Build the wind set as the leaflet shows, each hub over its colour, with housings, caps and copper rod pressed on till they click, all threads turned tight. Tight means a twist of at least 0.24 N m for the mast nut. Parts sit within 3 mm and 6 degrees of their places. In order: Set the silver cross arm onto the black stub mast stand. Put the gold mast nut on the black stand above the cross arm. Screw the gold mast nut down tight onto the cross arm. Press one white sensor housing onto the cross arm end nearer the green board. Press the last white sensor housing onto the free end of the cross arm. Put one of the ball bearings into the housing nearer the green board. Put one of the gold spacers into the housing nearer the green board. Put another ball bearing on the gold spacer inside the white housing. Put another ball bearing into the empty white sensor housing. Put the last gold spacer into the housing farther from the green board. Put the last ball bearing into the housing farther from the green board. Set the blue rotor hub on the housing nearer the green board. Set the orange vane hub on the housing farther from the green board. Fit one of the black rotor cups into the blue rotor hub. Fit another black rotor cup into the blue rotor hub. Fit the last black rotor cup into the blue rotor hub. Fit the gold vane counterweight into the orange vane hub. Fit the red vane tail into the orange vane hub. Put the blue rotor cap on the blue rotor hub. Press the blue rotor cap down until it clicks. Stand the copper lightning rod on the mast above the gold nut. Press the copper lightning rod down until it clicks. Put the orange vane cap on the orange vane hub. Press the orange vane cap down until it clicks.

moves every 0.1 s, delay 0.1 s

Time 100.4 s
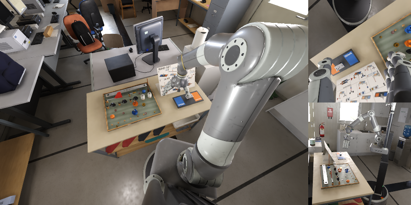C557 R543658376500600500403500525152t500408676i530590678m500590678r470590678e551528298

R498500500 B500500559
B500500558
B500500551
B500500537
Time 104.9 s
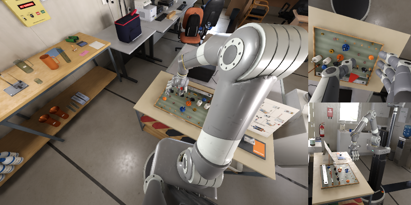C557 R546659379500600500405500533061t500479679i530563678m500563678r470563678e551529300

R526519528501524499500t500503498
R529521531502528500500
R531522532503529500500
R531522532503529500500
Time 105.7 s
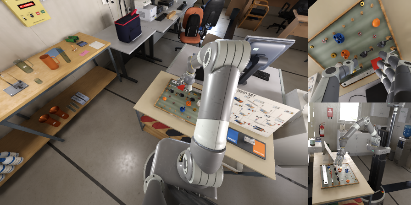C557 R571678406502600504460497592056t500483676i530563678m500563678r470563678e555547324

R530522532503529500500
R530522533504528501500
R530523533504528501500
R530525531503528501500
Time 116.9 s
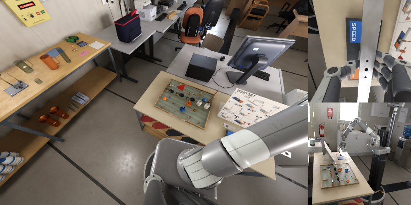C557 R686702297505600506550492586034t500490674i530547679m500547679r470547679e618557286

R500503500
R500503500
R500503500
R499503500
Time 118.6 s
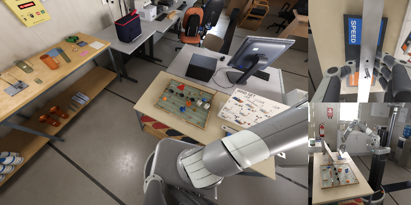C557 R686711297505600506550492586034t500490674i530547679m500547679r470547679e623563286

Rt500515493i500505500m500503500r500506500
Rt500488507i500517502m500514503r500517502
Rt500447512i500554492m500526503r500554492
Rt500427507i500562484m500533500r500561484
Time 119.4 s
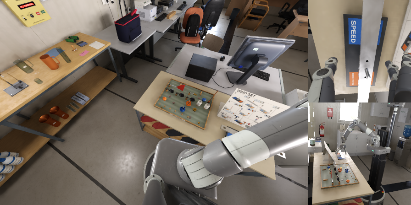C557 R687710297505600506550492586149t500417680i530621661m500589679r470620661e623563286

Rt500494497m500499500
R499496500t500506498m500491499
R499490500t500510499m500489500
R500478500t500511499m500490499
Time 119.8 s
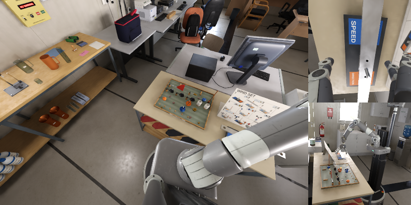C557 R686709297505600506550492586147t500414677i530620661m500584679r470619662e622563286

R499466500t500509499m500489499
R493460506500504500500t500508500m500489500
R484459515500508501500t500506500m500488500
R473471525500513502500t500506500m500488500
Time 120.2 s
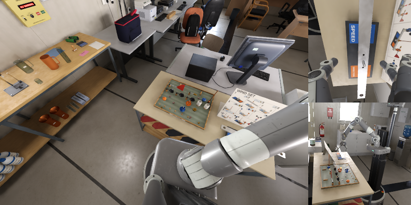C557 R684695299506600506553492584122t500425676i530620661m500570678r470619662e616554286

R466487532500517502500t500507500m500488500
R462499535499519502500t500508500m500488500
R461505536499520502500t500508500m500488500
R460507536500519502500t500509500m500488500
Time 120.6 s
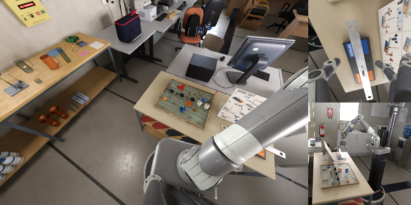C557 R669689313505600505574493567100t500432676i530620661m500556678r470619662e603547294

R461506536500519502500t500509500m500488500
R462506536500519502500t500509499m500488500
R461506536500519502500t500510500m500488500
R461506536500519502500t500510500m500488500
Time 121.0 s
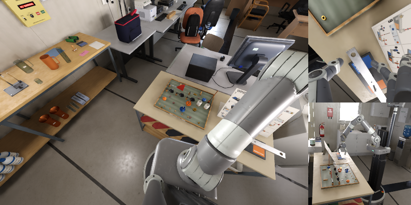C557 R652692329503600504590495542077t500441676i530620661m500541678r470619662e592546306

R461506535500519502500t500510500m500495500e468506528
R462507535500519501500t500511500m500495500e466507527
R461507536499520501500t500512500m500498500e467508524
R461506536499520501500t500512500e467509522
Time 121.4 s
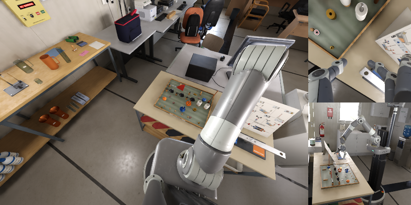C557 R635695344502600503599497513057t500453676i530620661m500533678r470619662e578548318

R461506535500519501500m500499500e466510521
R461506536500519501500t500509498i500503497m500484496r500503497
R461506536500519501500t500504500i500505496m500499500r500505495
R462509535500519501500t500508498i500504497m500491497r500504496
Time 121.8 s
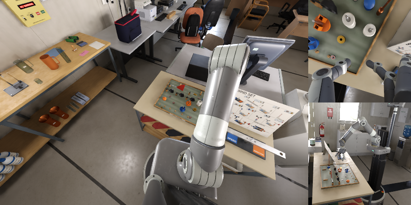C557 R617698360501600501599499483038t500464675i530619662m500525677r470619662e562553327

R463513534499519501500t500502501m500508502r500506494
R471521527499515501500i500503497
R479529519500510501500t500499501i500502498
R490527509501505500500
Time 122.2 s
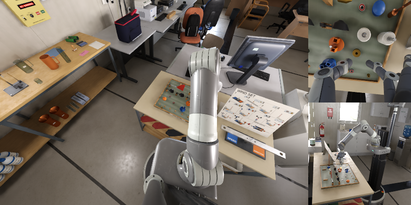C557 R603705373500600499591500459040t500467676i530623658m500530678r470619662e549561335

R497519503501502500500
R499510500
hold
hold
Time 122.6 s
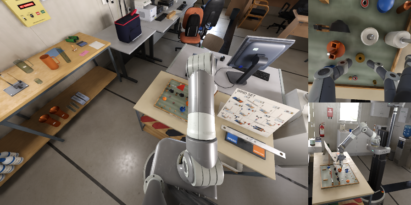C557 R601713375500600500590500456042t500467676i530624657m500531678r470619662e548568339

hold
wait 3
R501504500
R502508500500499500500
R503513499
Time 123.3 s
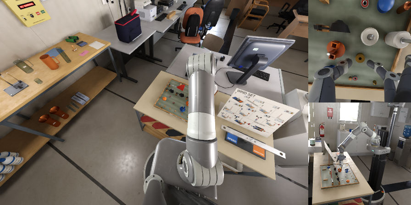C557 R601713375500600500590500456042t500467676i530624657m500531678r470619662e549568340

R502516499
R501514500
R500510500
R500505500
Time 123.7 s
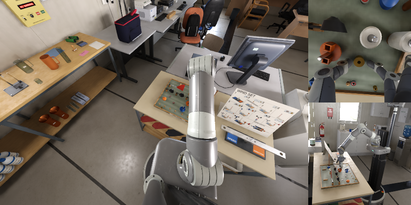C557 R602719375500600500590500457042t500467676i530624657m500531678r470619662e551572341

R500501500
hold
hold
R500500500t500505500m500495500
hold
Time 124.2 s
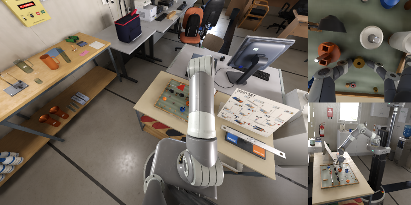C557 R602720375500600500590500457042t500467676i530624657m500531678r470619662e551573342

Rt500505500
Rt500505500m500495500
Rt500505500m500495500
Rt500506500m500495500
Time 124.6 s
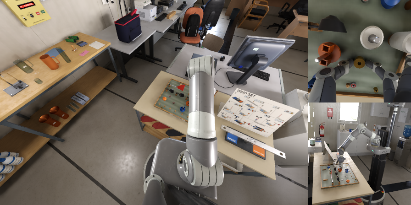C557 R602720375500600500590500457033t500471676i530624657m500526678r470619662e551573342

Rt500502499m500498499
Rt500506498i500497502m500491497r500504496
R500499500t500511496i500493506m500483494r500501500
R500494500t500514495i500493506m500479492r500496503
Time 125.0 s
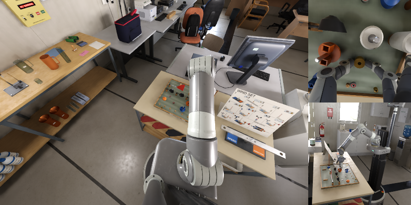C557 R602720375500600500590500457029t500472676i530624658m500525678r470619662e552573342

R500487500i500492506r500494505
R500475500t500514495i500492506r500492506
R501464499500499500500i500492506r500492505
R506456495500494500500i500492505r500494504
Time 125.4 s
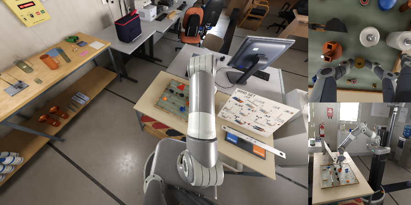C557 R602714374500600500590500456026t500474675i530614665m500523678r470613667e550569340

R514455489500488500500i500492505r500494503
R524462483499480500500i500492505r500493504
R531472477499473500500i500492505
R534477475499470501500i500493504r500494503
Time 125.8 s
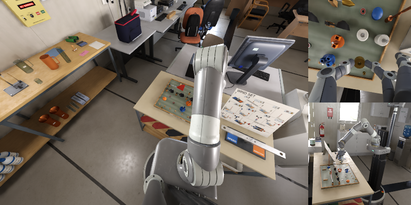C557 R608696370500600501596500474026t500474675i530605671m500523678r470605672e552555331

R535477473500470501500
R535477473500470500500r500496502
R534478474500470500500r500496502
R534480474499469500500
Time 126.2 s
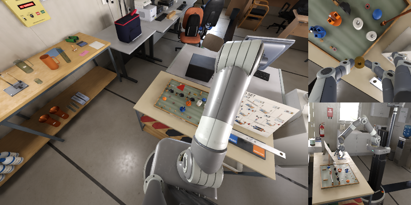C557 R623686359500600501598500520026t500474675i530599675m500523678r470599675e565546321

R534484474499470500500
R535491474500470500500
R535497474500470500500
R534499474500470500500
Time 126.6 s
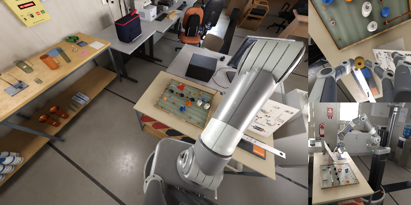C557 R638679347500600500578500562026t500474675i530598675m500523678r470596676e577542311

R534500474500470500500e525503486
R534503474500470499500
R533506474500470499500
R534506474500470500500
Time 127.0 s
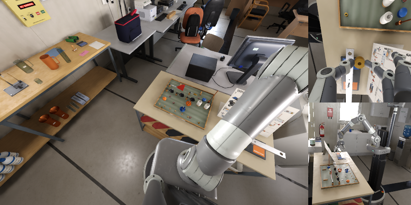C557 R653680336500600500542500591026t500474675i530598675m500523678r470596676e589543304

R535507473500470500500
R535506474500470499500
R534506474500470499500
R533506474500470500500
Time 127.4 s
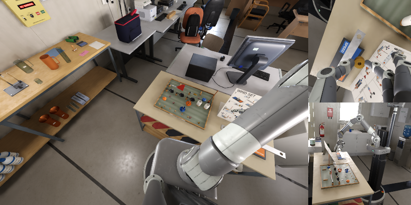C557 R668683324500600500497500600026t500474675i530598675m500523678r470596676e601546296

R534507474500470500500
R535507474500469499500
R533508474500470499500
R529512477500474499500
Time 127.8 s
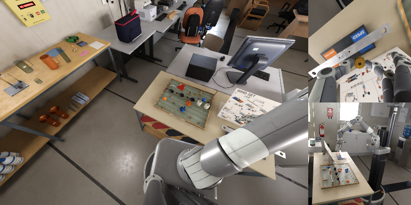C557 R684686313500600500452500587026t500474675i530598675m500523678r470596676e613552287

R525518481500478500500
R516517488500485500500
R508512494501492499500
R503505497
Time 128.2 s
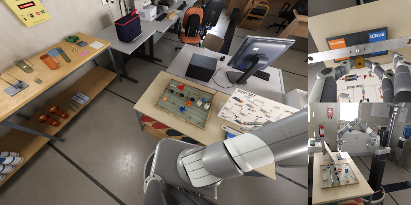C557 R694693304499600500426500567026t500474675i530598675m500523678r470596676e622560280

R501501499
hold
hold
hold
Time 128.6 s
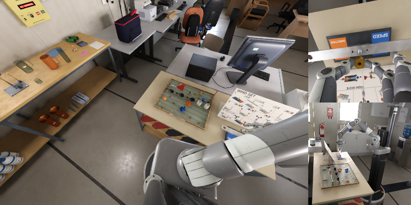C557 R695694304500600501424500565026t500474675i530598675m500523678r470596676e624561279

hold
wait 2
R499499500499499501500
hold
R500500500500500500500
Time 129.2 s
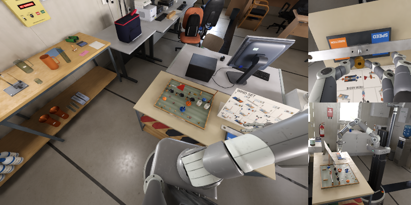C557 R695694304500600500423500564026t500474675i530598675m500523678r470596676e624561280

hold
hold
hold
R498500499
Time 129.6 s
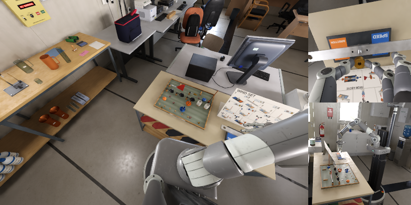C557 R695694304500600500423500564026t500474675i530598675m500523678r470596676e624561280

R497501497
R496501495501500500500
R496500495
R496500496
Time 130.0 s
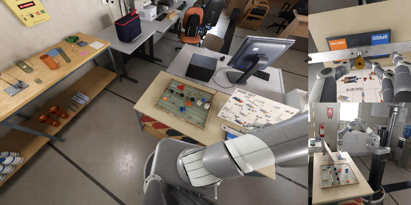C557 R694695302500600501424499564026t500474675i530598675m500523678r470596676e624561279

R496501496
R497501496
R497501495
R497501496501500500500
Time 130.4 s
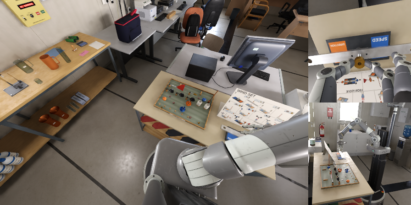C557 R693695300500600501423499564026t500474675i530598675m500523678r470596676e623559277

R498502498
R499503499
R499503500
R500503500
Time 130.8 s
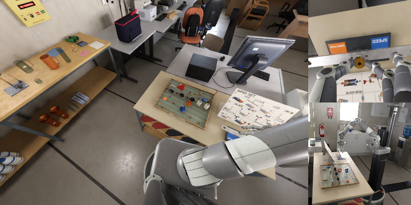C557 R692696299500600502423499564026t500474675i530598675m500523678r470596676e623559276

R500504500
R500505500
R500505500
R500505500
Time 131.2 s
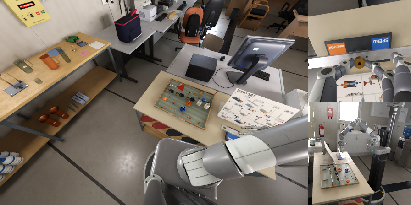C557 R692698299500600502423499564026t500474675i530598675m500523678r470596676e624560276

R500505500
R500505500
R500505500
R500505500
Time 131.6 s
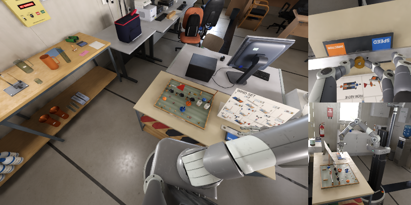C557 R692701299500600502423499564026t500474675i530598675m500523678r470596676e625562277

R500505500
R500505500
R500503500
R500499500
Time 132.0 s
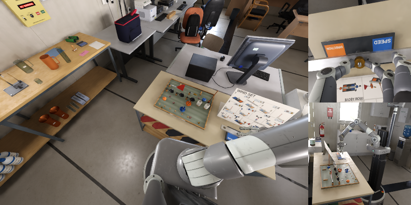C557 R692703299500600502423499564026t500474675i530598675m500523678r470596676e626563277

hold
R500500500t500513496i500499500m500479492r500499500
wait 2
Ri500497501
hold
R500500501499500500500
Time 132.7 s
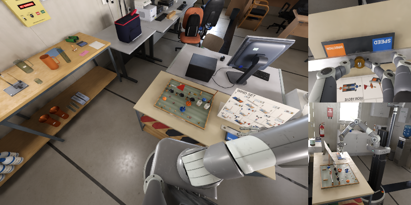C557 R692703299500600502423499564026t500474675i530596676m500523678r470595676e626563277

R500500501498505500500
R500500501498524500500
R500500501499543500500
R500500501500550499500
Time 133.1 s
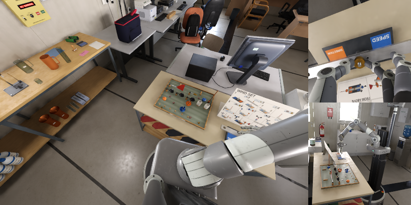C557 R692703300500600500442500581026t500474675i530595676m500523678r470595676e625563280

R501500501500551499500
R501500501500551500500
R501500501500551500500
R501500500500551500500
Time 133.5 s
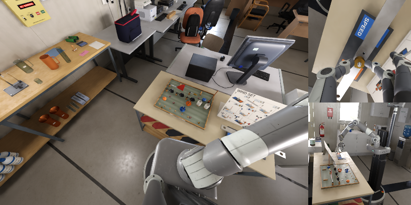C557 R692703300500600500517500599026t500473676i530595676m500523677r470595676e623564288

R501500500500551500500e493507523
R501500500500551500500
R501500500500551500500
R501500500500551500500
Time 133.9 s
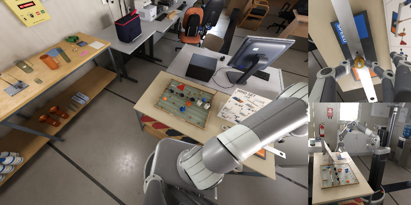C557 R692703300500600500582500558026t500473676i530595676m500523677r470595676e620567297

R501500500499551500500
R501500499499551500500
R501500499500551499500
R501500499500552499500
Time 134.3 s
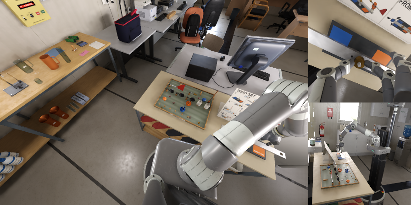C557 R692703299500600500598500483026t500473676i530595676m500523677r470595676e616571306

R500500499500551500500
R500500499500551500500e492516520
R500499499500551500500
R500499499500551500500
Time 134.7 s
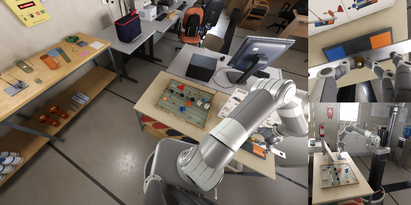C557 R692703299500600500557500418026t500473676i530595676m500523677r470595676e613577315

R500500499500551500500
R500500499500551500500
R500499499500551500500
R499499499499551500500
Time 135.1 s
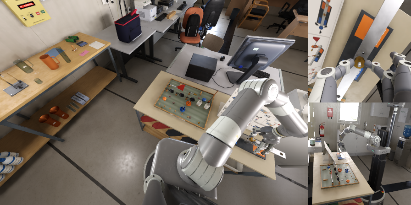C557 R692703299500600500482500402026t500473676i530595676m500523677r470595676e610584321

R499500500499552500500e492524516
R499500500500552500500
R499499500500551499500
R499499500500551500500
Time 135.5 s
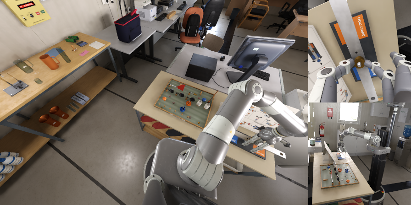C557 R692703299500600500417500444026t500473676i530595676m500523678r470595676e606593328

R500499500500546500500
R500499500500527500500
hold
hold
